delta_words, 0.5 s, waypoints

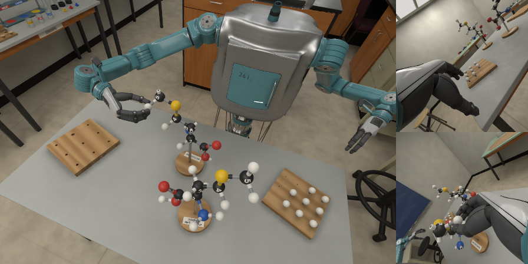R -146 464 486, 98 14 12, 8 26 -96, 21, tips 16 29 124, 24 65 126, 7 64 125. L 653 641 491, -31 91 -27, 62 41 67, 87, tips 15 4 125, 24 -98 125, 6 -98 125. Base. Camera 779, 4 77 64, 100 -5 0

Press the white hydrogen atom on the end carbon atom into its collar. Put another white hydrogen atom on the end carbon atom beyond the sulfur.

R right 0 open 27t499484500i500516500m500517500 L right 0 tipaway 0 open 1t500500500i500500500m500500500 B500500500
